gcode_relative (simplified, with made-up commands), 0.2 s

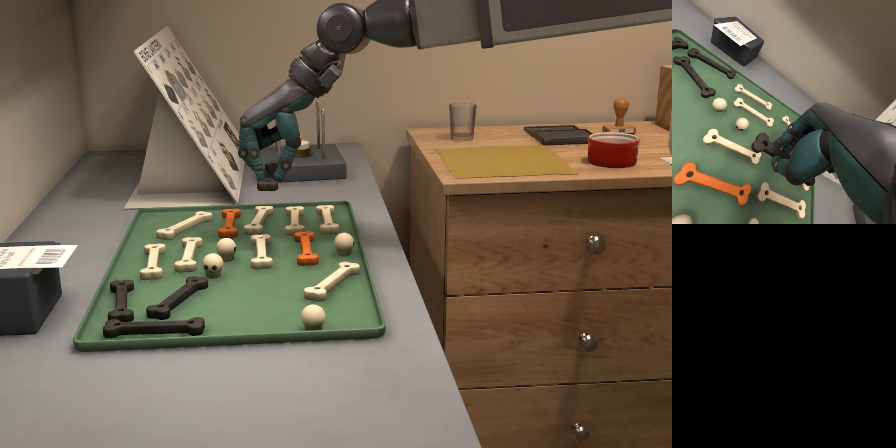R 677 159 110, 0 1 -100, 94 34 0, 9, tips 15 34 122, 23 58 122, 6 59 123, -8 29 65, -17 31 56. Base. Camera 110 1231 431, 38 -87 -31, -92 -39 -2

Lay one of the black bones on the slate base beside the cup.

G91 G1 X22.8 Y-49.3 Z11.7 A-0.1 B-0.1 C1.1 S0.0
